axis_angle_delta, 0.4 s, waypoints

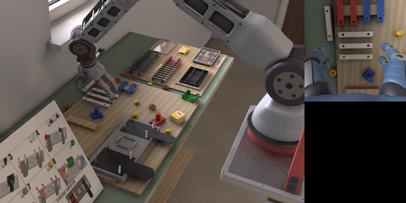R 907 -115 71, 0 -37 -93, -100 0 0, 120, tips 18 -68 147, 18 68 147, -18 68 147, -18 -68 147. Camera 245 1003 899, 30 -77 -56, -91 -40 6

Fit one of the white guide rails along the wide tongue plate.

position: -0.3 0.0 -2.4; rotation: -0.28 -0.64 -0.71 0.6; gripper: 12.0; thumb: 0.0 0.2 0.0; index: 0.0 -0.1 0.0; middle: 0.0 0.0 0.0; ring: 0.0 0.1 0.0
